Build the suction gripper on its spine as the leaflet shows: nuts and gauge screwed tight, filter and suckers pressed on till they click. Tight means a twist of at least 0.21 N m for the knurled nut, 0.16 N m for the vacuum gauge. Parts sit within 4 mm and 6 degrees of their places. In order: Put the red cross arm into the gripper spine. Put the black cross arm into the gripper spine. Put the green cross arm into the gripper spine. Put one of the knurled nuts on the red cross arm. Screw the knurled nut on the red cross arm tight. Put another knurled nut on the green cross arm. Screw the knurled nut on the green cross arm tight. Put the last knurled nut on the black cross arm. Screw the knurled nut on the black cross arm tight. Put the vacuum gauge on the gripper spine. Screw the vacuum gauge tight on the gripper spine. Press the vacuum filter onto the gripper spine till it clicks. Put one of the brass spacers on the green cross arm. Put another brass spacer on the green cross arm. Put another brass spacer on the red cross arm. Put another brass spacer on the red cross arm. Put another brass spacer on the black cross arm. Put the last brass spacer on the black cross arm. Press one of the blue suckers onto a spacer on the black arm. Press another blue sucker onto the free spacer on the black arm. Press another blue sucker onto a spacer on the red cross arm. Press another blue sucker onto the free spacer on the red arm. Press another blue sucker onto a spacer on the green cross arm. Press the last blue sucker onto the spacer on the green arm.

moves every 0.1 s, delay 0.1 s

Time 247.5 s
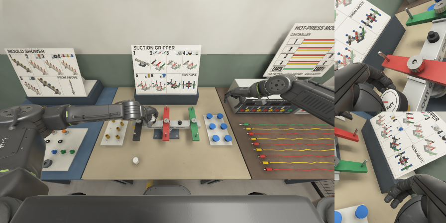C552 R584610348500600500436500577040t513513605i520565606m505565605r491534555l482533550e627560262 L482633339499600499442498419035t513483604i520437605m505435604r491466553l483467547e400573295 E500552

L498499501500561499500t500486497r500500498l500500498
L499499502501559499500t501487497i499506499m500507499r500500498l500500498
L499499502500561499500t501488497i499505499r500500498
L500499501499566498500t499488498i499505499m500506499r500499498l500499498
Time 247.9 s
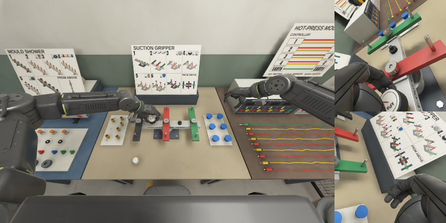C552 R584610348500600500436500577040t513513605i520565606m505565605r491534555l482533550e627560262 L481633339498600500403498476035t514484604i520437605m505436604r492467550l482467545e400563297 E500552

L501499501499570497500t497488498r500499498e538519523
L501499500499562497500t498492499i499503500m500504500r500500499
L502499500499523498500t499498500i500501500m500501500r500501501l500501501e517500511
L502499500499479499500t500501500i500499500m500499500
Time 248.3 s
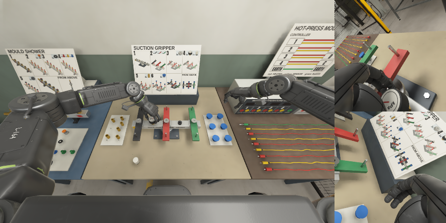C552 R584610348500600500436500577040t513513605i520565606m505565605r491534555l482533550e627560262 L481633339499600500412499547036t515484604i520437605m505436605r492466548l482466544e409569303 E500552

L500499499500446500500i500499500m500498500
L499499498500435500500t499501500i500498500m500497500e470476483
L499498497501437499500t500501500i500497500m500497500
L500498497500442498500m500499500e486483491
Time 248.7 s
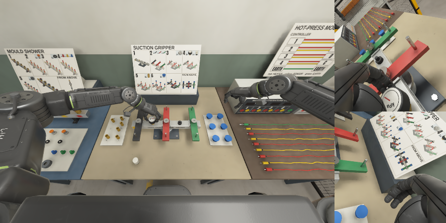C552 R584610348500600500436500577040t513513605i520565606m505565605r491534555l482533550e627560262 L481634339498600500400498494040t515487605i520434605m505434605r492467550l482467545e404564300 E500552

L502498496500444498500e487510488
L502499497500440499500t499502500r500500502l501500501e491531488
L500498500501433499500t498496500i500505500m501504500r500499506l500500505
L499498502503429500500l500500505
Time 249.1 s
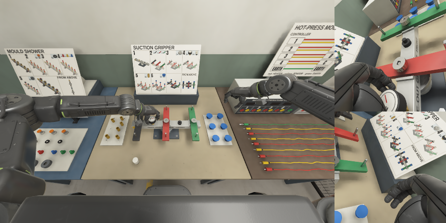C552 R584610348500600499436500577040t513513605i520565606m505565605r491534555l482533550e627560262 L482633338498600497425497434043t515488605i520433605m505433605r492467551l482467545e399563296 E500552

L499497503503437499500t499497500i499501500m500501500
L499498501503459500500t500494499i499501500m499503499r500499500l500499500
L499498500502480500500t501487498i499504500m499505499r500500497l501500498
Lt501484497i499506499m500506499l501500498
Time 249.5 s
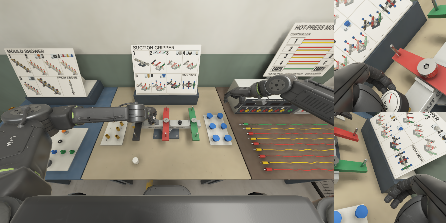C552 R584610348500600500436500577040t513513605i520565606m505565605r492534555l482533550e627560262 L482633339501600499479499402037t513485605i520436605m505435605r492466555l482467549e403574297 E500552

Lt501483496i499508498m500509498l501500498
Lr500500498l501500498
L498500500500502500500t501486497i500507499r500500498
L498500500500520500500i500506500m500507499r500500498l500500498e490488496
